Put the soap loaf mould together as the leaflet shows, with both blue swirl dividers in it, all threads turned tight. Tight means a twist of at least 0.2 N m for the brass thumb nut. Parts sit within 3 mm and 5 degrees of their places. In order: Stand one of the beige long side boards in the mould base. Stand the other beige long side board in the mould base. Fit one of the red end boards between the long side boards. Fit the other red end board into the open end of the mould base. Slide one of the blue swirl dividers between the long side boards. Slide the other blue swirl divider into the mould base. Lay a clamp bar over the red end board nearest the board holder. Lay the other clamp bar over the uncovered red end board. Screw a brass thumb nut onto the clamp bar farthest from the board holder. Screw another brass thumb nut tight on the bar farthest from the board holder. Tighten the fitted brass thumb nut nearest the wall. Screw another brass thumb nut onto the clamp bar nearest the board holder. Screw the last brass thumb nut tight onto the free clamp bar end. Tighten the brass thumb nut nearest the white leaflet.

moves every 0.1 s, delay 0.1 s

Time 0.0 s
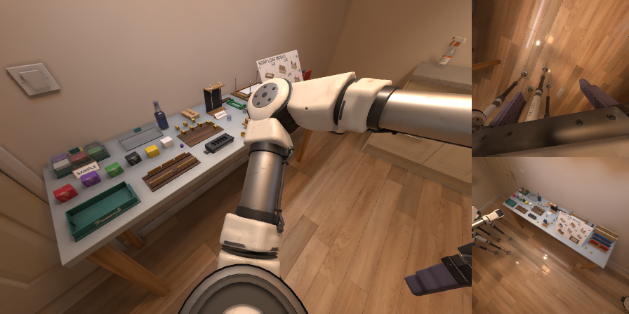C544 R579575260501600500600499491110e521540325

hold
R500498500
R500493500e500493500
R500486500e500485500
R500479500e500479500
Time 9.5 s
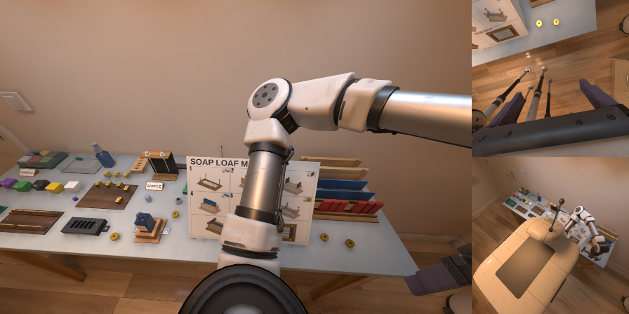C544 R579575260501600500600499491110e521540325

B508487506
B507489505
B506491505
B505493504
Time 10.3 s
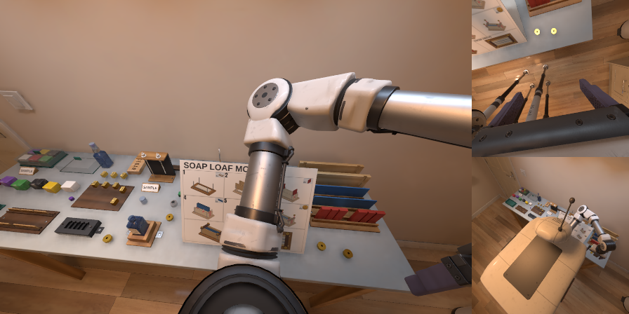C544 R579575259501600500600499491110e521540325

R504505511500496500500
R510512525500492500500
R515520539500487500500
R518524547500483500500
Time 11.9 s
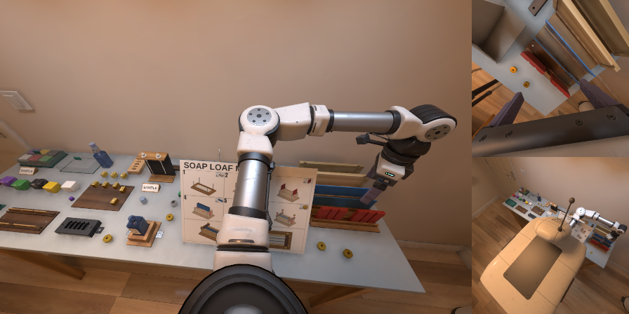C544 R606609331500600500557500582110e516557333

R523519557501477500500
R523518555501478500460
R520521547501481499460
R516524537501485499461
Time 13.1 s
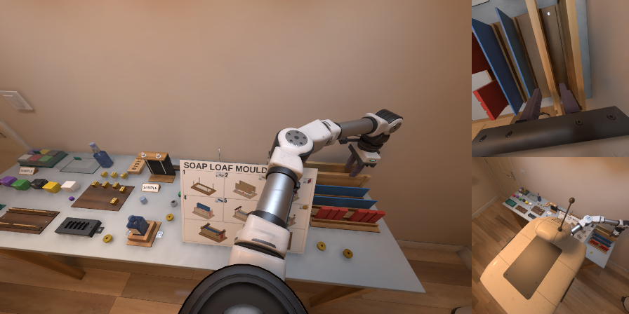C544 R619629365500600500509500600036e536570330

Re502488498
R500499500e503484497
Re503486497
hold
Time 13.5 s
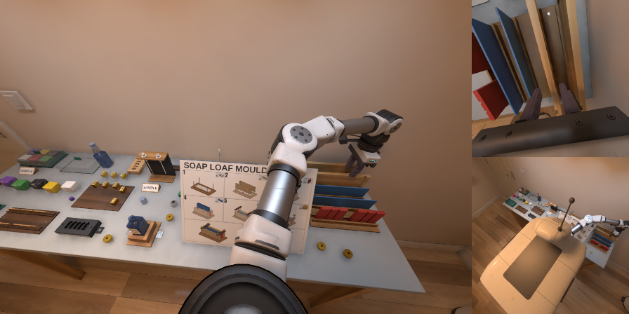C544 R619629365500600500509500600036e536566330

hold
R500501501
R501510501
R502520502500499499500
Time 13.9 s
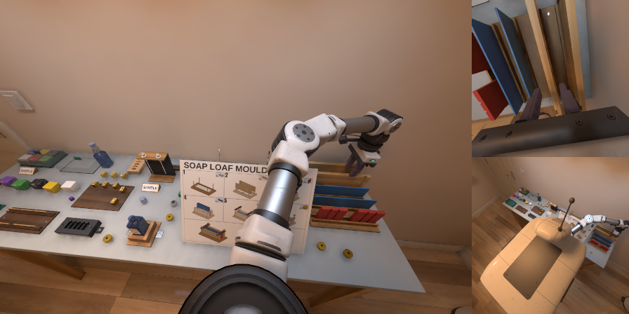C544 R619629365500600500509500600036e537564329

R502524501
R500521501
R500512500
hold
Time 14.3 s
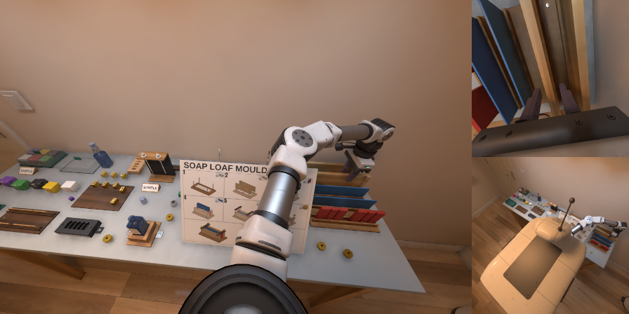C544 R620637365501600500508500600036e537569330

hold
R500500500500500500464
hold
hold
hold
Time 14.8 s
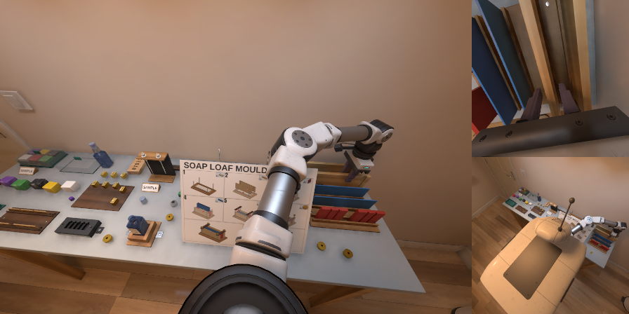C544 R620638366501600500508500600026e537569330

hold
hold
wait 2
R500488500
R498474500
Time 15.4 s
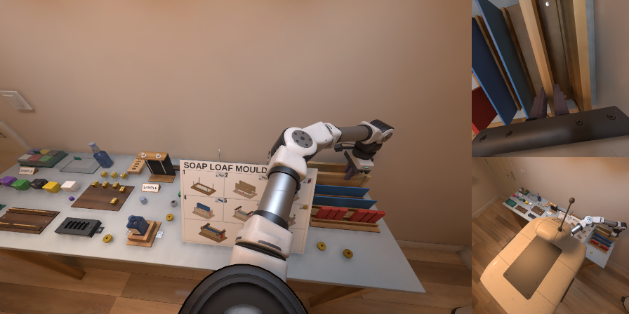C544 R620638366501600500508500600014e537569330

R488462503
R477457506
R466456509
R459457511
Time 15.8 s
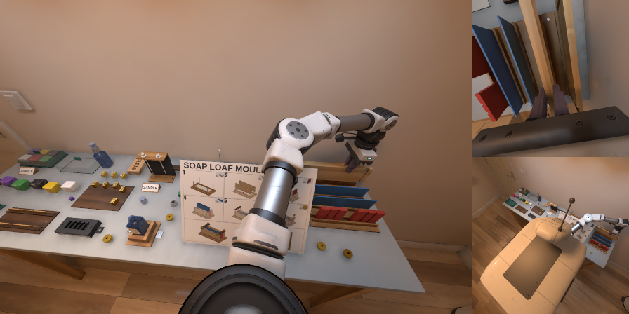C544 R615625367501600500508500600014e532562330

R454460512e461473502
R451463512e460474500
R448469513
R445475514e454490500
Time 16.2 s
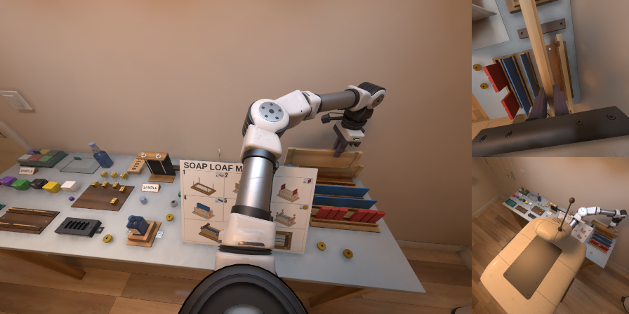C544 R597608371501600500508500600014e515551331

R442483515e453499501
R440489515e452501498
R440495516e455499495
R440497516
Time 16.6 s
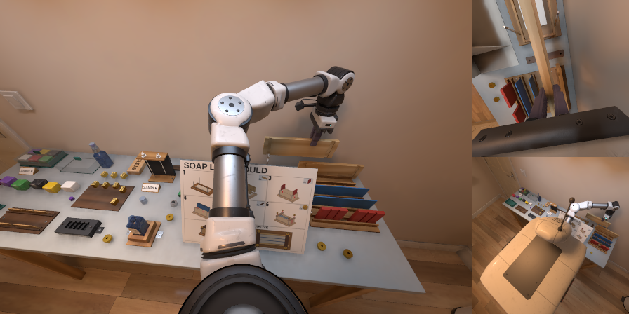C544 R573601377501600500508500600014e495549331

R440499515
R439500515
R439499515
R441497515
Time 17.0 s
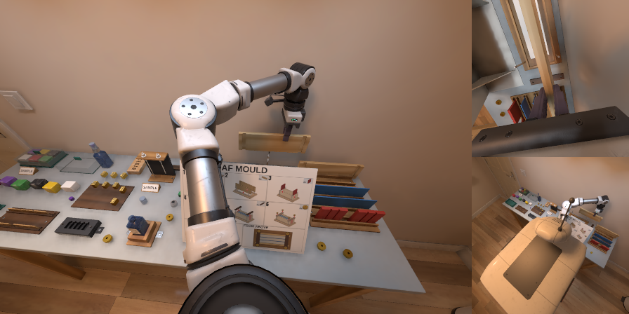C544 R548600384501600500508500600014e477548327

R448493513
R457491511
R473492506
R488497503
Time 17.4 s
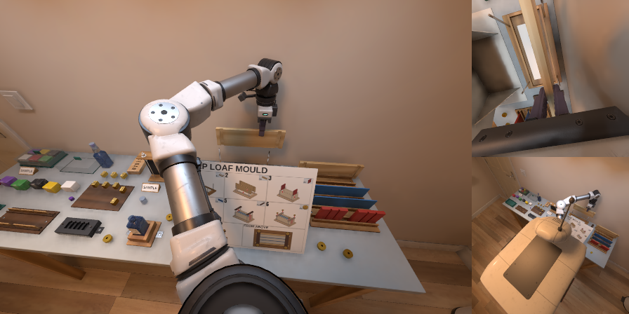C544 R526598389501600500508500600014e465549322

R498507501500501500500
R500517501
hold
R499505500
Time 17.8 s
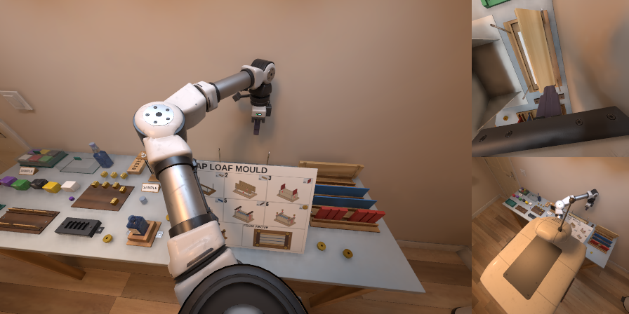C544 R523600390501600500509500600000e463550321

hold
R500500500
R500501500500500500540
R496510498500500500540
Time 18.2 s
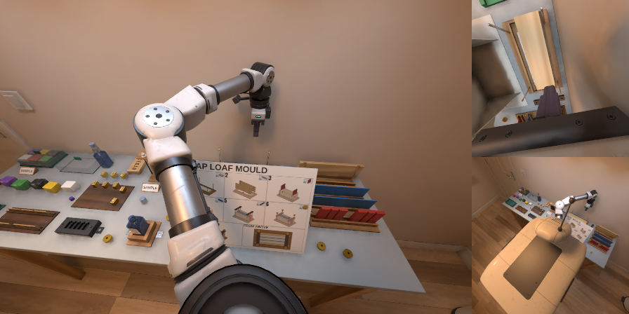C544 R522601390500600500509500600000e463550322

R491523494500500500540
R484539491500500500540
R480550488500500500540
R477556487499500500540
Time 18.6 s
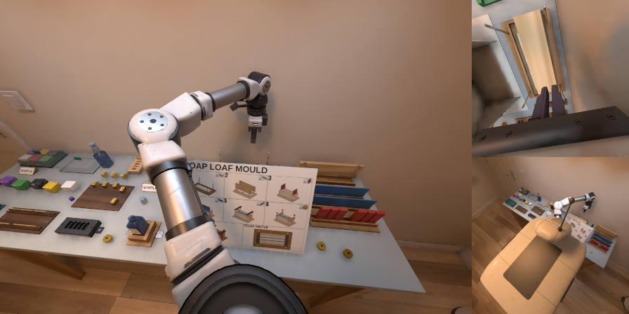C544 R519610388500600501509499600015e458554320

R478555487499500500540
R482545490500500500540
R487533492500500500540
R492518495500500500527
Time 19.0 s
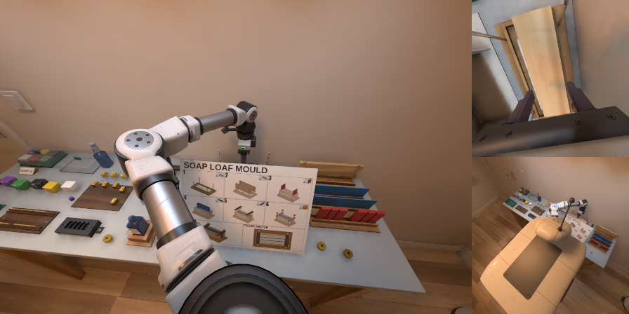C544 R510632383500600500509500600072e449563317

hold
hold
hold
Re501496500
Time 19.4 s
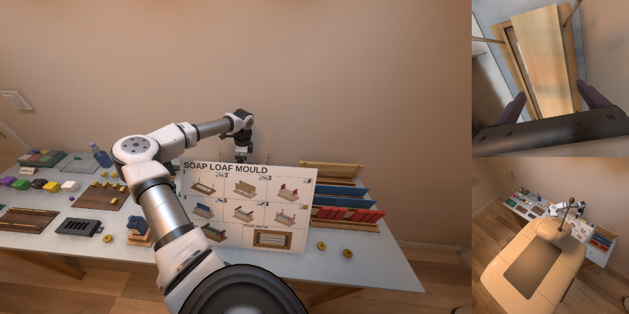C544 R508637382500600500509500600099e447566316

Re505484500
Re509474500
Re511472500
Re512472499
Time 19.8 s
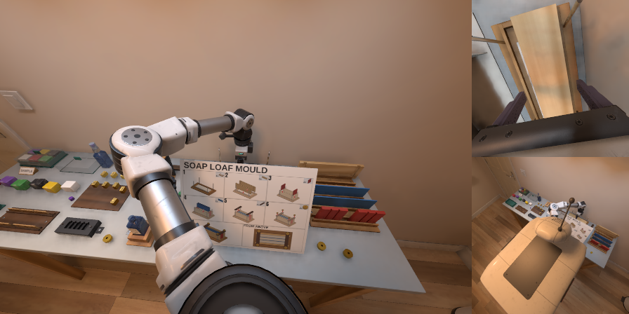C544 R508637382500600500509500600099e449560316

Re509480499
hold
R500500500
hold
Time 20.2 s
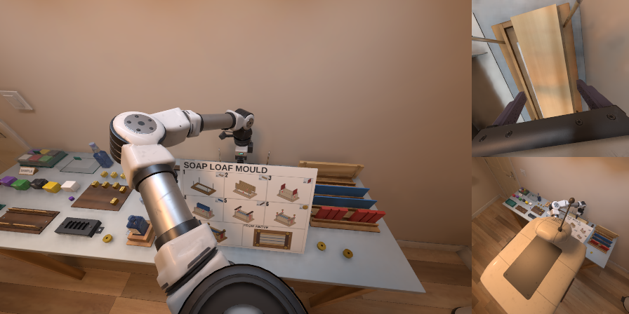C544 R508637382500600500509500600099e453552315

hold
R500501500
R500509500
R500517500
R501521500
R500521500
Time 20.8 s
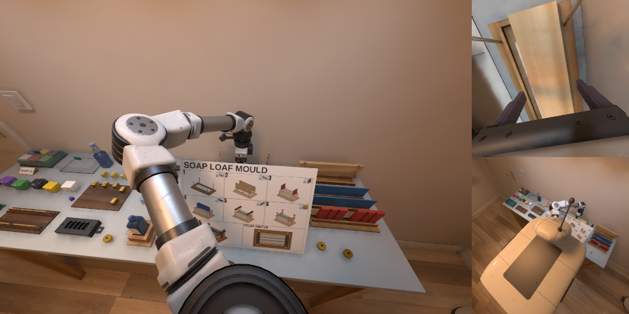C544 R508640382501600500509500600099e453554316

R500519500
R500516500
R500510500
hold
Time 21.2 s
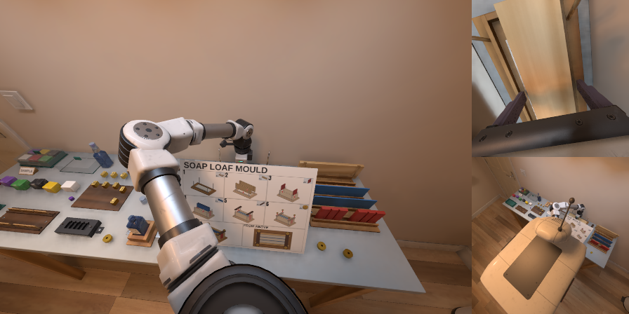C544 R508648382501600500509500600099e453558318

hold
R500500500500500500460
R500500500500500500460
R500500500500500500460
hold
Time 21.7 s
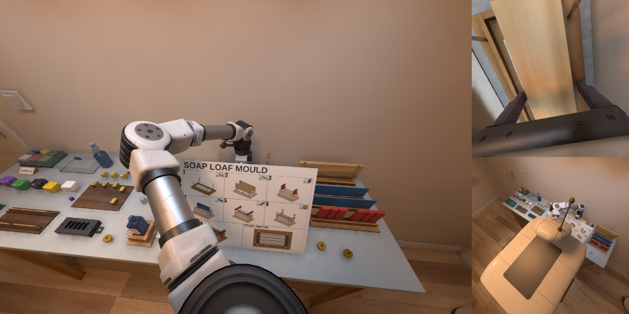C544 R508649382500600500509500600099e453558318

R500500500500500500460
R500500500500500500490
R500500500500500500490
R500500500500500500490
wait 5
R500487500
R500473500
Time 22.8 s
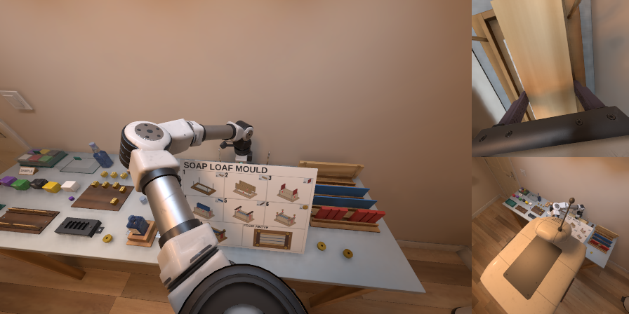C544 R508649382500600500509500600085e453558318

R500459500
R500451500e495486491
R501445500e492494492
R504445499e495496495
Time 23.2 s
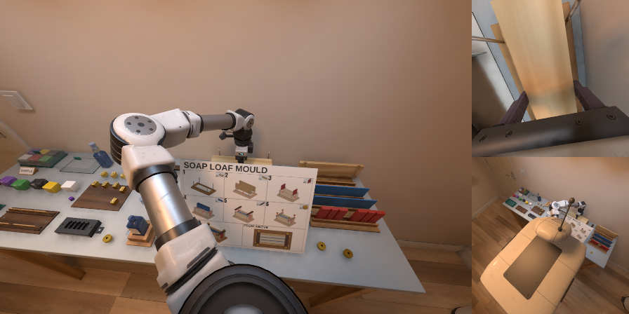C544 R508634382500600500509500600085e452552315

R515456498e504495501
R529471496e511502509
R546486493e520504516
R557494491
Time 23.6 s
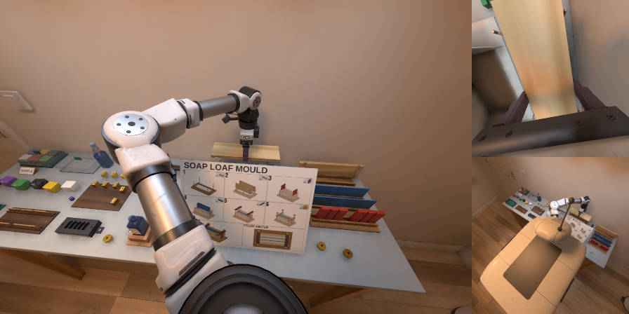C544 R513617381500600500509500600085e453551315

R563497490
R564498490
R564499490
R563499490
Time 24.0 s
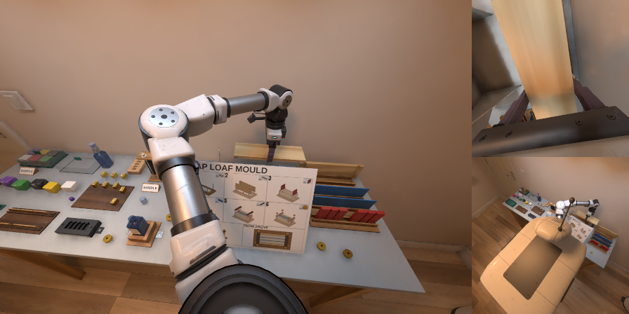C544 R539615377500600499509501600085e467552324

R563499490
R563500489
R564503489501500500500
R563506490
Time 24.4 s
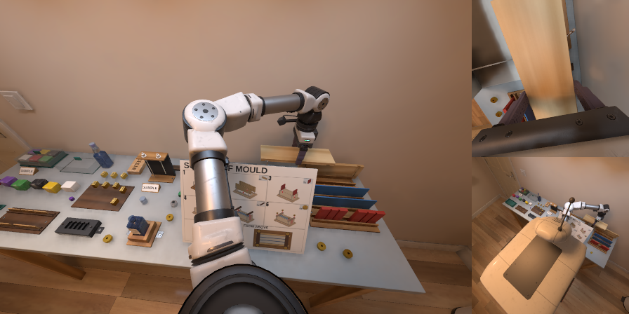C544 R566615373500600499509501600085e486552331

R563508490
R562510490
R560513490
R555513491
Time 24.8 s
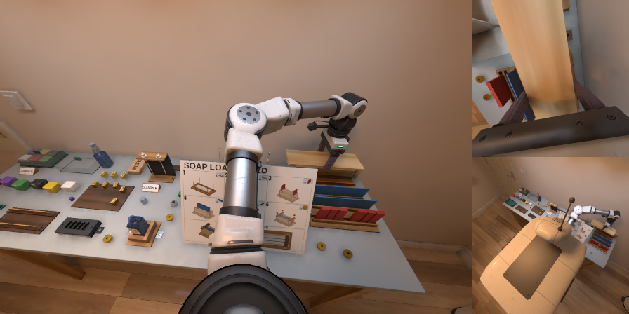C544 R592618369500600500509500600085e509556333

R543511493
R530508495
R515504498
hold
